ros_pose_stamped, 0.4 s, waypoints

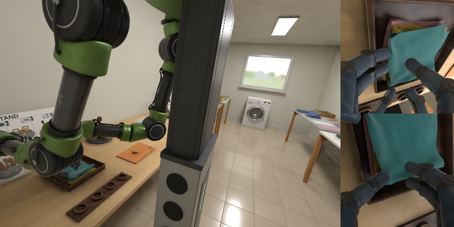R 410 65 894, 25 -40 -88, -5 -91 40, 21, tips 0 -20 146, 12 18 147, -12 19 147. L 504 86 893, -24 -41 -88, 4 -91 41, 21, tips 0 19 145, 12 -18 147, -12 -18 147. Base. Camera -226 485 1381, 37 -89 -26, -91 -41 11
right_pose: {position: {x: 0.4102, y: 0.0655, z: 0.8941}, orientation: {x: 0.970, y: 0.000, z: 0.127, w: 0.209}}
right_gripper: {position: 0.0210}
right_thumb: {thumb_x: 0.0000, thumb_y: -0.0196, thumb_z: 0.1456}
right_index: {index_x: 0.0115, index_y: 0.0184, index_z: 0.1468}
right_middle: {middle_x: -0.0115, middle_y: 0.0185, middle_z: 0.1468}
left_pose: {position: {x: 0.5039, y: 0.0863, z: 0.8928}, orientation: {x: 0.969, y: -0.006, z: -0.122, w: 0.213}}
left_gripper: {position: 0.0208}
left_thumb: {thumb_x: 0.0000, thumb_y: 0.0194, thumb_z: 0.1453}
left_index: {index_x: 0.0115, index_y: -0.0185, index_z: 0.1469}
left_middle: {middle_x: -0.0115, middle_y: -0.0184, middle_z: 0.1466}
base: {forward: 0.0000, left: 0.0000, turn_left: 0.000}

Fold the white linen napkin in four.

right_pose: {position: {x: 0.4014, y: 0.0537, z: 0.9279}, orientation: {x: 0.983, y: -0.034, z: 0.102, w: 0.151}}
right_gripper: {position: 0.0283}
right_thumb: {thumb_x: 0.0000, thumb_y: -0.0227, thumb_z: 0.1456}
right_index: {index_x: 0.0115, index_y: 0.0215, index_z: 0.1468}
right_middle: {middle_x: -0.0115, middle_y: 0.0215, middle_z: 0.1468}
left_pose: {position: {x: 0.5134, y: 0.0922, z: 0.9226}, orientation: {x: 0.980, y: -0.003, z: -0.096, w: 0.177}}
left_gripper: {position: 0.0267}
left_thumb: {thumb_x: 0.0000, thumb_y: 0.0226, thumb_z: 0.1453}
left_index: {index_x: 0.0115, index_y: -0.0202, index_z: 0.1469}
left_middle: {middle_x: -0.0115, middle_y: -0.0216, middle_z: 0.1467}
base: {forward: 0.0001, left: 0.0000, turn_left: 0.000}
